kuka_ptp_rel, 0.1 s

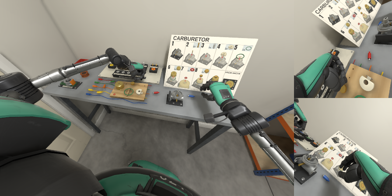R joints 15 44 -31 125 4 -33 40, 523 -96 105, 60 27 -75, 68 32 66, 8, tips 15 35 124, 21 58 125, 4 58 125, -12 59 122, -28 61 110. L joints 58 67 -59 104 69 -49 10, 545 261 71, 7 -3 -100, -90 43 -7, 0, tips 18 -38 106, 20 -53 108, 7 -43 68, -10 -40 61, -21 -40 55. Torso joints 277. Base. Head 21 45. Camera 114 30 466, 59 26 -77, 36 -93 -3

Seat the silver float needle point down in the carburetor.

R: PTP_REL {A1 0.07, A2 0.01, A3 -0.01, A4 -0.01, A5 0.06, A6 -0.03, A7 -0.01}
R: GRIP(8.0)
L: PTP_REL {A1 1.65, A2 -2.13, A3 -1.09, A4 2.30, A5 -3.75, A6 -2.87, A7 5.33}
